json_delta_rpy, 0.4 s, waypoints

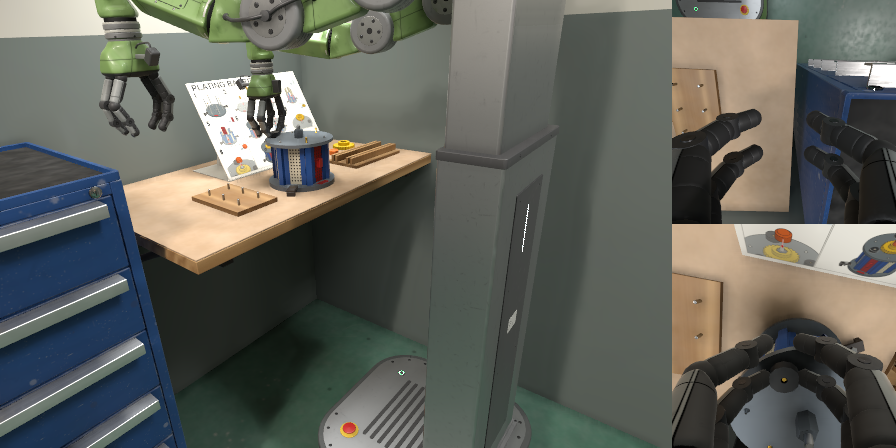R 537 -51 942, 0 0 -100, 18 -98 0, 17, tips 18 -17 146, 18 16 147, -18 19 146, -18 -20 146. L 441 345 1034, 0 -1 -100, 1 100 0, 39, tips 18 27 146, 18 -28 146, -18 -28 147, -18 28 147. Base. Camera -373 760 1179, 59 -70 -40, -78 -63 -4

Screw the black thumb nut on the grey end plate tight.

{"right": {"position": {"x": -5.6, "y": -15.6, "z": 1.2}, "rotation": {"roll": -0.2, "pitch": 0.0, "yaw": -54.5}, "thumb": {"thumb_x": 0.0, "thumb_y": 0.1, "thumb_z": 0.0}, "index": {"index_x": 0.0, "index_y": 0.4, "index_z": 0.1}, "middle": {"middle_x": 0.0, "middle_y": -19.4, "middle_z": -7.8}, "ring": {"ring_x": 0.0, "ring_y": 19.7, "ring_z": -7.9}}, "left": {"position": {"x": -0.3, "y": 0.0, "z": 0.1}, "thumb": {"thumb_x": 0.0, "thumb_y": 0.6, "thumb_z": 0.0}, "index": {"index_x": 0.0, "index_y": -0.7, "index_z": 0.0}, "middle": {"middle_x": 0.0, "middle_y": -0.5, "middle_z": 0.4}, "ring": {"ring_x": 0.0, "ring_y": 0.5, "ring_z": -0.3}}, "base": {"forward": -0.1, "left": 0.0, "turn_left": 0.0}}
